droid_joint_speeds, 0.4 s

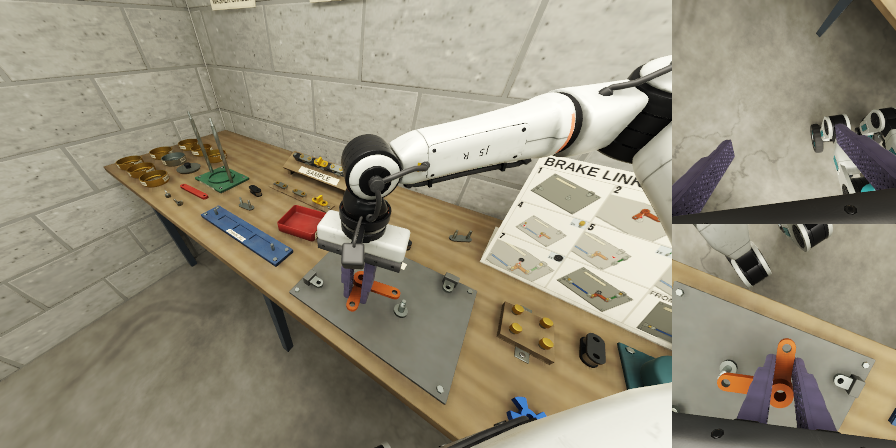R joints 113 38 -109 120 -76 78 -63, 371 -134 885, 0 0 -100, 64 77 0, 21. L joints 139 75 -106 110 114 -115 39, 340 379 1056, 0 0 -100, 0 -100 0, 128. Torso joints 285. Base. Camera 151 -25 1263, 73 -22 -65, -29 -96 0

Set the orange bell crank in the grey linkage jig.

[0.00, 0.01, 0.00, 0.00, 0.00, 0.00, -0.01, 1.00, 0.00, -0.01, 0.00, 0.00, 0.00, 0.00, 0.00, 0.00, 0.000, 0.001, 0.000, -0.071]
